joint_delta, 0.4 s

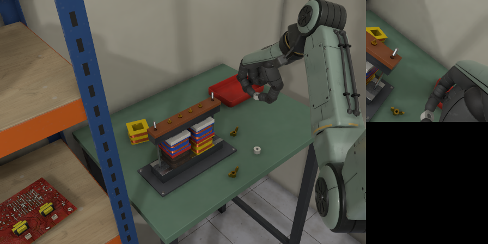R joints 30 16 106 24 -92 -34, 594 -186 934, 0 1 -100, 98 19 0, 4, tips 23 38 128, 24 70 131, 8 53 77, -13 51 68. Torso joints 684. Base. Camera 2 288 1440, 72 -33 -61, -45 -89 -6

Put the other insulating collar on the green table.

R568491387532586392496t501505498i501495498m500501499r500501500 B500500500
